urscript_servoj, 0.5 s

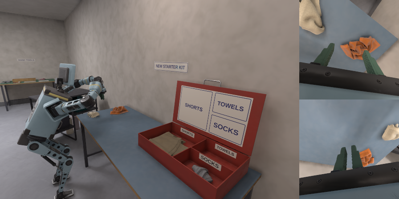R joints 141 50 -75 101 106 -104 20, 495 -246 1142, 21 15 -97, -59 81 0, 13. L joints 146 26 -98 71 103 -93 -26, 623 177 1093, 18 -1 -98, 93 33 17, 71. Torso joints 368. Base. Camera -11 -1834 1561, 56 78 -26, 81 -58 1
servoj([2.4665, 0.8764, -1.3037, 1.7650, 1.8483, -1.8136, 0.3536]) # right
rq_move(225) # right
servoj([2.5404, 0.4574, -1.7065, 1.2423, 1.8057, -1.6246, -0.4581]) # left
rq_move(90) # left
set_torso([0.368])
set_base([0.000, 0.000, 0.0000])

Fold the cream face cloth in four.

set_base([0.000, 0.055, 0.0001])
